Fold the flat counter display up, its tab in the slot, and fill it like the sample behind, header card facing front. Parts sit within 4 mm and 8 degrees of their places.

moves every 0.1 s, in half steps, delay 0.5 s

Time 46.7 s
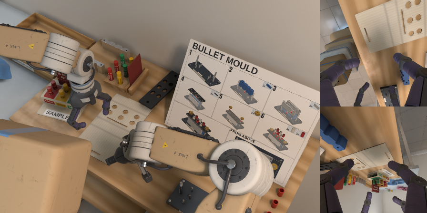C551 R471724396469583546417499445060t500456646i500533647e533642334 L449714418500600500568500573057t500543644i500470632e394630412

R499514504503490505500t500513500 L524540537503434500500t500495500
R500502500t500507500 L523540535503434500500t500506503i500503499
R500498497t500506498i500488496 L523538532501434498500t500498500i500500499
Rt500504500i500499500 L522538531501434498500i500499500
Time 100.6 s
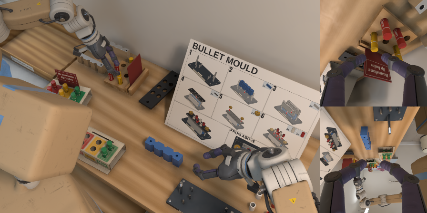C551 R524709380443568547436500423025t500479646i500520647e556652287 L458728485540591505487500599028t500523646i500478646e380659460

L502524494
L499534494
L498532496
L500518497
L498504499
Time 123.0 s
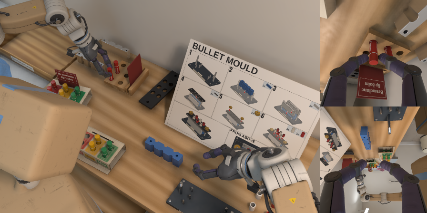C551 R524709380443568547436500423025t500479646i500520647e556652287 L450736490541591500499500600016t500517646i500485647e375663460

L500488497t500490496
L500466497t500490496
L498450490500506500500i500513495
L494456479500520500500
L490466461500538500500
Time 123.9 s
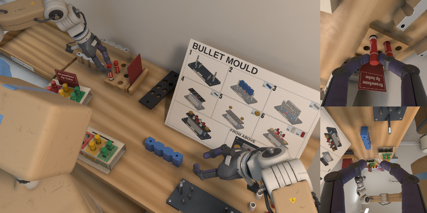C551 R524709380443568547436500423025t500479646i500520647e556652287 L450730490541591500501500600011t500515645i500488646e375661460

L475490392500558500500
L475492392499556502500
L475494389499558502500
L475496389499558502500e508484496
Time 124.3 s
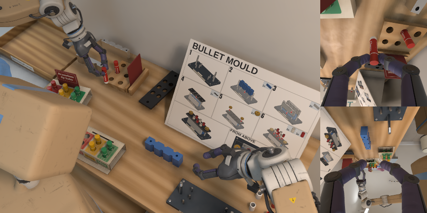C551 R524709380443568547436500423025t500479646i500520647e556652287 L446724475537591483541500591011t500515645i500487646e372656458

L476498387497560500500
L478500394497562500500
L481502407499564502500
L484506425499556502500
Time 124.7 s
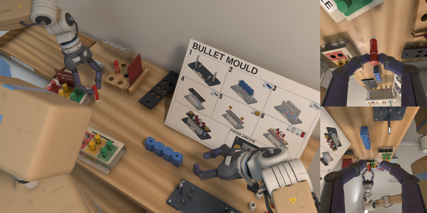C551 R524709380443568547436500423025t500479646i500520647e556652288 L442723455529592472572499570011t500515645i500487646e369656457

L489510447497542500500
L493508468498524499500
L496504483498510499500
hold
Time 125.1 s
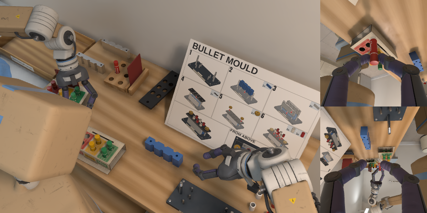C551 R524709380443568547436500423025t500479646i500520647e556652288 L437723431513592462595499532011t500515645i500487646e372653457

hold
hold
L498502499498500499500
L498506496497500497500
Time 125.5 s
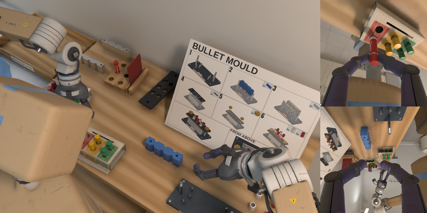C551 R524709380443567547436500423025t500479646i500520647e556652288 L434725420500592460600500500011t500515645i500487646e379651457

L498506496
L498506499
L498510499
L498514499
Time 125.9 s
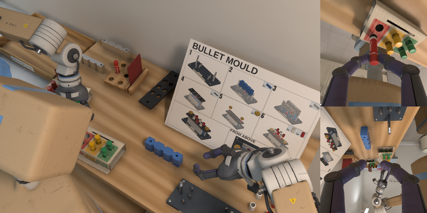C551 R524709380443567547436500423025t500479646i500520647e556652287 L434725419500591459600500499011t500515645i500487646e379651457

L498520499
L498526499
L498526499
L498524499
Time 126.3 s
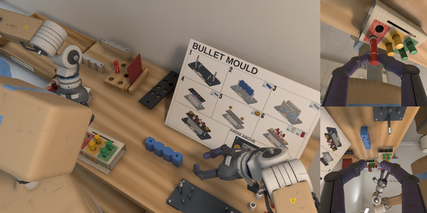C551 R524709380443567547436500423025t500479646i500520647e556652287 L434727419501591458600499500011t500515645i500487646e379653458

L498516499
L498508499
L500502497
hold
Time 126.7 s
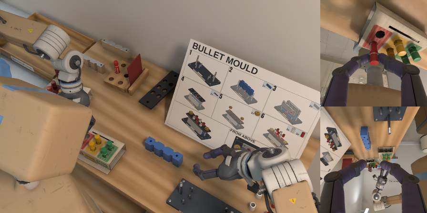C551 R524709380443568547436500423025t500479646i500520647e556652287 L434733419501591458600499499011t500515645i500487646e380655459

L498498499
hold
Lt500493497i500510496
Lt500498499i500503499
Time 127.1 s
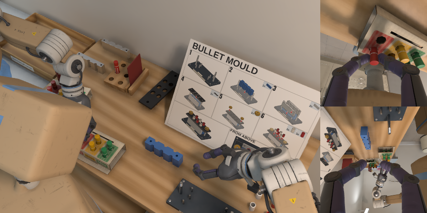C551 R524709380443568547436500423025t500479646i500520647e556652287 L434736419501591458600499499011t500515645i500487646e381657460

Lt500501500i500499500
Lt500503500i500497500
Lt500505500i500495500
Lt500508500i500491500
Lt500505500i500493500
Lt500502500
L498494499i500499500
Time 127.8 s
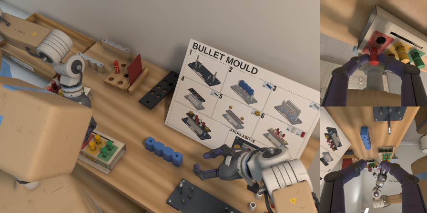C551 R524709380443567547436500423025t500479646i500520647e556652287 L434736419501591458600499500015t500517646i500486647e381657460

L499478502500498500500e501482493
L501464508500492500500e491478492
L505466525500474500500
L509478543500454500500
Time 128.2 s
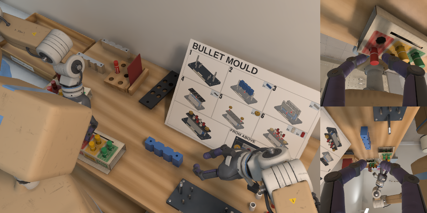C551 R524709380443567547436500423025t500479646i500520647e556652287 L434736419501591458600499500028t500523646i500479646e381657460

L512484564500444500500
L517484581500442500500
L520486589502444501500
L522488593502446501500
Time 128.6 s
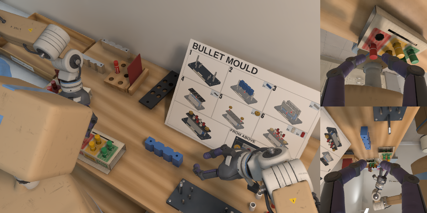C551 R524709380443567547436500423025t500479646i500520647e556652288 L434731421503591458600499505028t500523646i500478646e379655459

L524490597502448501500
L524490594502452501500
L524492594502452501500e519492502
L524494594503452500500
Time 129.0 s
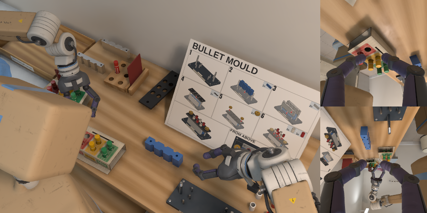C551 R524709380443567547436500423025t500479646i500520647e556652288 L438728436520591462590499544028t500523646i500478646e370657458

L525494596503450500500
L525496596502448501500
L525496593502446501500
L526498588503444500500
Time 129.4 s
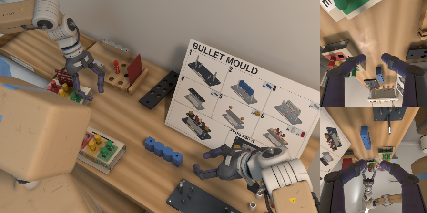C551 R524709380443568547436500423025t500479646i500520647e556652288 L444726457531591472567500575028t500523646i500478646e370658458

L523500579503444500500
L519504565503446500500
L513506544503460500500
L508506528502474501500
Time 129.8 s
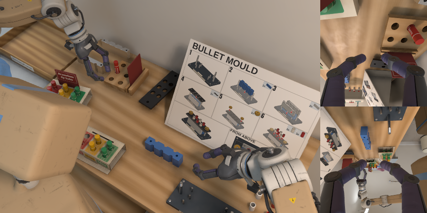C551 R524709380443568547436500423025t500479646i500520647e556652287 L449726479539591485534501594028t500523646i500478646e375657459

L504504514
hold
hold
L498496496501500498500
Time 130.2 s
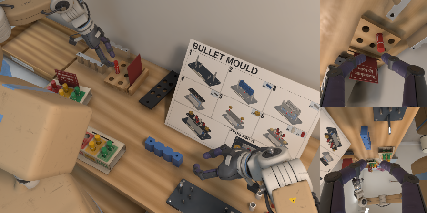C551 R524709380443568547436500423025t500479646i500520647e556652287 L454727497541591503492501600028t500523646i500478646e382659460

hold
hold
hold
hold
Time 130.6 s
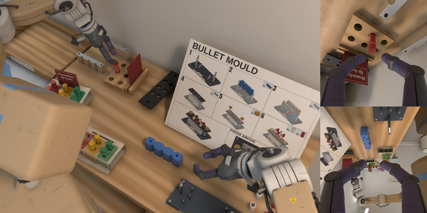C551 R524709380443568547436500423025t500479646i500520647e556652287 L454728499540591505487500599028t500523646i500478646e384659460

L501498496
L501496496
hold
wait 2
L501514496
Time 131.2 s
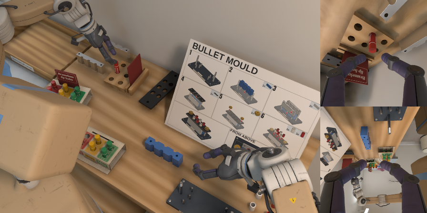C551 R524709380443568547436500423025t500479646i500520647e556652287 L454728499541591505487500599028t500523646i500478646e383659460

L502530494
L501534496
L500528497
L497516497
hold
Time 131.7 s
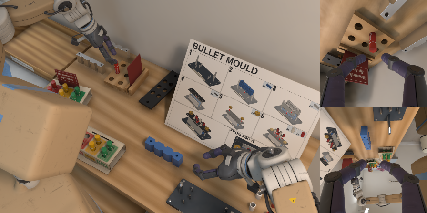C551 R524709380443568547436500423025t500479646i500520647e556652287 L455728499541591505487500599028t500523646i500478646e383659460

hold
hold
Lt500496500i500505500
hold
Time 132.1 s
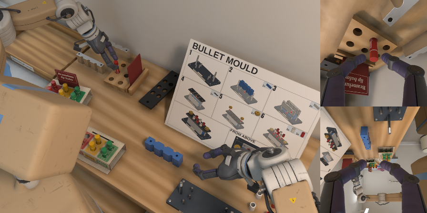C551 R524709380443568547436500423025t500479646i500520647e556652287 L455735499541591505487500599028t500523646i500478646e383663461

Lt500496500
Lt500496500i500505500
Lt500496500i500505500
L500498497t500496500
Lt500496500i500505500
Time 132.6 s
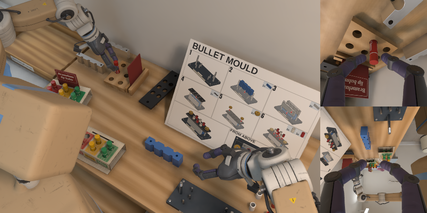C551 R524709380443568547436500423025t500479646i500520647e556652287 L455736499541591505487500599025t500521646i500480646e383663461

Lt500499500i500504499
Lt500495498i500509496
Lt500492496i500514493
L500486497t500491496
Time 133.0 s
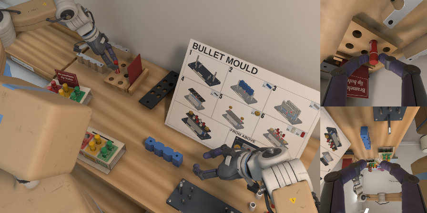C551 R524709380443568547436500423025t500479646i500520647e556652287 L455736499541591505487500599015t500516646i500485647e383663461

L500464497t500490496i500514494
L496452492500506500500i500513495e508470494
L494458482500516500500
L491466464502532501500
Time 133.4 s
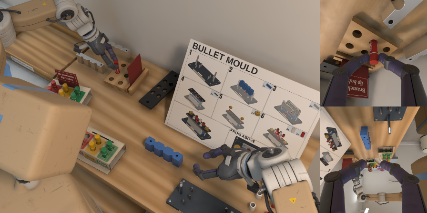C551 R524709380443568547436500423025t500479646i500520647e556652287 L455736499541591505487500599012t500515646i500487646e383663461

L486476445502548501500
L481484428500556500500
L477486414498558499500
L475488404499556502500
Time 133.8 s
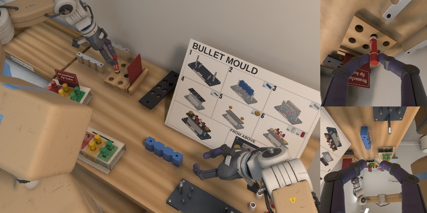C551 R524709380443568547436500423025t500479646i500520647e556652287 L455728497541591503492500600011t500515645i500487646e383659460

L476488400499552502500
L476490400499550502500
L474492399499550502500
L476494400497548500500
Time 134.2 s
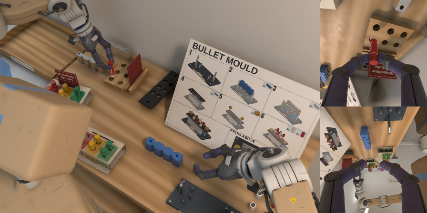C551 R524709380443568547436500423025t500479646i500520647e556652287 L452725485540591490525499597011t500515645i500487646e380656459

L476496400497548500500e495490496
L477498399499552502500
L477498401499556502500
L481502410498556499500
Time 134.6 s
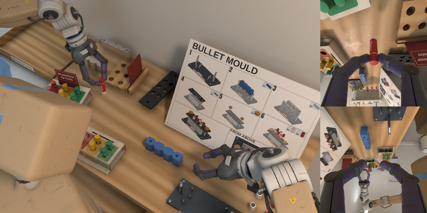C551 R524709380443567547436500423025t500479646i500520647e556652287 L446723464532592476560499580011t500515645i500487646e374655458

L484504422497554500500
L485506439499546502500
L490508458499532502500
L495506475498518499500
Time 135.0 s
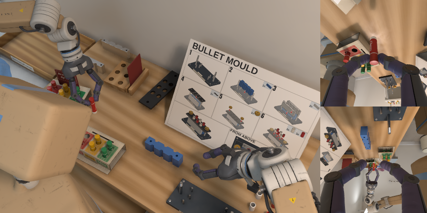C551 R524709380443568547436500423025t500479646i500520647e556652288 L441723442521592466585500552011t500515645i500487646e371654457

L497502487498508499500
hold
L498498499
hold
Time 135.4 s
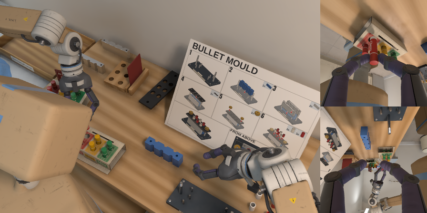C551 R524709380443568547436500423025t500479646i500520647e556652288 L438724427507592461598500518011t500515645i500487646e377652458

hold
hold
L498498499
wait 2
L497504497498500499500
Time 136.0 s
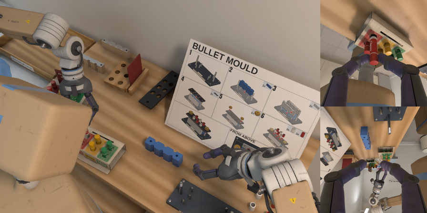C551 R524709380443567547436500423025t500479646i500520647e556652288 L437725425505591460599500512011t500515645i500487646e379652458

L497510497497500500500
L497508497497500500500
L500506497
L500510497
L498514499
L498520499e506504502
L498526499
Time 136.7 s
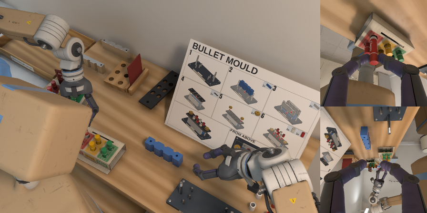C551 R524709380443568547436500423025t500479646i500520647e556652288 L437727425505591458599500512011t500515645i500487646e378653458

L497526497
L497522497
L498516499
L498510499
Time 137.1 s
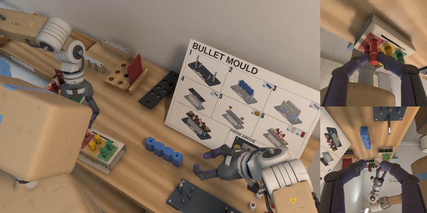C551 R524709380443568547436500423025t500479646i500520647e556652288 L437730425505591458599500512011t500515645i500487646e379654459

hold
hold
hold
Lt500493498i500510497
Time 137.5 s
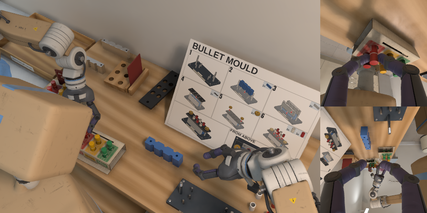C551 R524709380443568547436500423025t500479646i500520647e556652288 L437735425505591458599500512011t500515645i500487646e380656459

Lt500498499i500503499
Lt500501500i500499500
Lt500504500i500497500
Li500497500
hold
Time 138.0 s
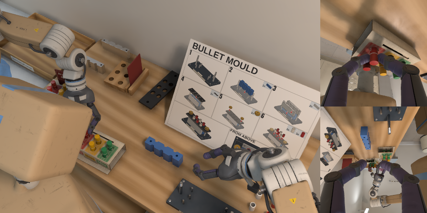C551 R524709380443567547436500423025t500479646i500520647e556652288 L437736425505591458599500512011t500514645i500487646e380657460

Li500497500
hold
L500492500t500501500
L503474503503502500500
L505460509506504499500i500499500
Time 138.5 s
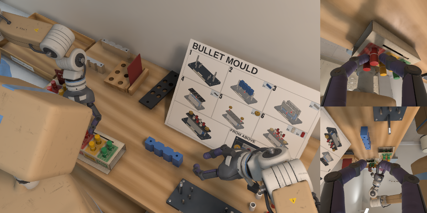C551 R524709380443567547436500423025t500479646i500520647e556652288 L437736425505591458599500512018t500518646i500484646e380657460

L513462521514512501500
L524470537522520502500
L535472555524522502500
L542472568526524500500e566454476
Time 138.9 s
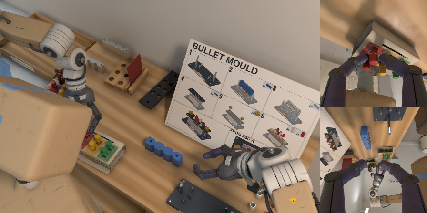C551 R524709380443568547436500423025t500479646i500520647e556652288 L437734425505591459599500512021t500519646i500482646e380656459

L546472579527524499500e565454471
L550472587528522497500e566452464
L553474590527522496500e563462464
L552476591526522493500e561476470
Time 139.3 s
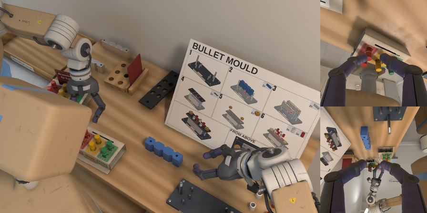C551 R524709380443568547436500423025t500479646i500520647e556652288 L441728432501595469600500501022t500519646i500481646e385650458

L550478590526522493500e555492478
L550478590526522493500
L549482589526522490500
L545486584527524489500
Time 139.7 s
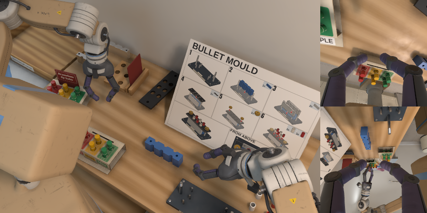C551 R524709380443568547436500423025t500479646i500520647e556652287 L452723451498599487599500484022t500519646i500481647e398641452

L538492570527524489500e522518502
L531496557524520489500e508526512
L520502542518516491500e504524514
L511506527511510493500e501520511
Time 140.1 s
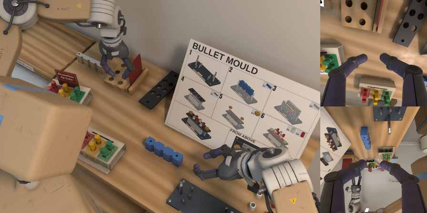C551 R524709380443568547436500423025t500479646i500520647e556652287 L464718471501600505595500468022t500519646i500481647e411637446

L505504512
hold
L497498497501500498500
hold
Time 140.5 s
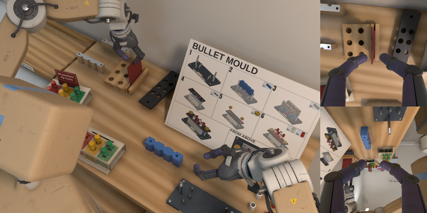C551 R524709379443567547436500423025t500479646i500520647e556652287 L472717485511597521588500453022t500519646i500481647e415640446

L496498499
hold
hold
hold
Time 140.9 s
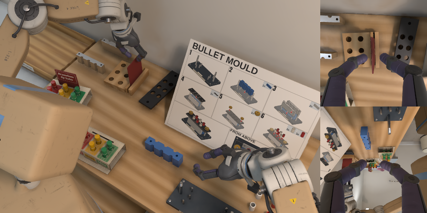C551 R524709379443567547436500423025t500479646i500520647e556652287 L474718488514596524587500451022t500519646i500481647e415642448

L496498499
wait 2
L497500497
L494516501
L493532502
L494536501
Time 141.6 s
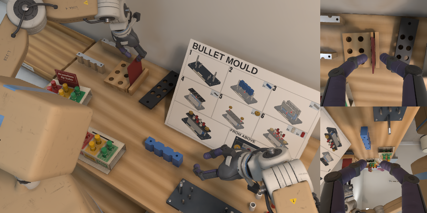C551 R524709380443567547436500423025t500479646i500520647e556652287 L473718488514596524587500451022t500519646i500481647e414642448

L496530499e504528514
L496516499e504524511
L496504499
hold
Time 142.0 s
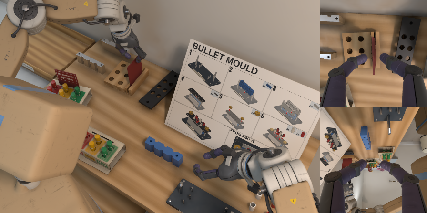C551 R524709379443567547436500423025t500479646i500520647e556652287 L473721489514596524587500451022t500519646i500481647e414643448

hold
hold
hold
Lt500496500i500505500
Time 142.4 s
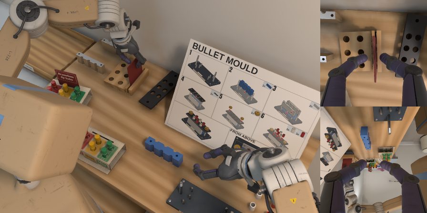C551 R524709380443567547436500423025t500479646i500520647e556652287 L472726489514596524587500451022t500519646i500481647e413648451

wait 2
Lt500496500i500505500
Lt500496500i500505500
Li500505500
Lt500496500i500505500
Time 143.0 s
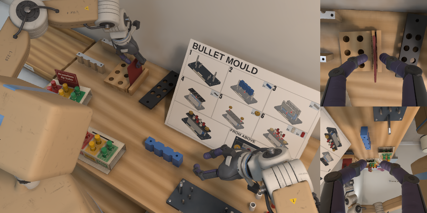C551 R524709380443567547436500423025t500479646i500520647e556652287 L472727489514596524587500451019t500518646i500483647e413648451

Lt500496500i500505500
Lt500496500i500505500
Lt500496501i500505500
L497486497t500498499i500505498
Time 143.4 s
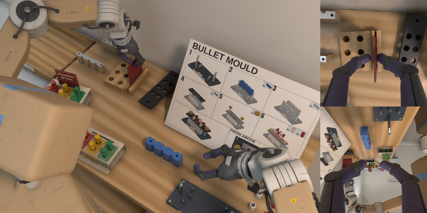C551 R524709380443567547436500423025t500479646i500520647e556652287 L472727489514596524587500451008t500513646i500488647e413648451

L497464497t500492496i500514493
L497450495t500486492i500522487
L496448492500496500500t500485492i500522487
L491456480500482500500t500484492i500523487
